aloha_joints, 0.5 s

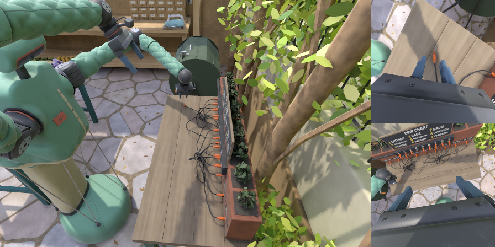R joints 154 26 -109 118 -64 73 83, 555 34 1381, 50 0 -87, 1 -100 0, 110. L joints 104 64 -115 110 82 -94 152, 693 479 909, -10 32 -94, 95 30 0, 35. Torso joints 633. Base. Camera 817 -718 1761, -7 73 -68, 100 8 -1
[1.812, 1.126, -2.010, 1.912, 1.423, -1.632, 2.651, 0.32, 2.687, 0.451, -1.910, 2.068, -1.126, 1.282, 1.456, 1.00, 0.633, 0.000, 0.000, 0.000]

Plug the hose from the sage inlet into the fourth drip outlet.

[1.720, 1.234, -1.974, 1.862, 1.542, -1.298, 2.276, 0.32, 2.687, 0.452, -1.911, 2.068, -1.127, 1.281, 1.456, 1.00, 0.634, 0.000, 0.000, -0.001]
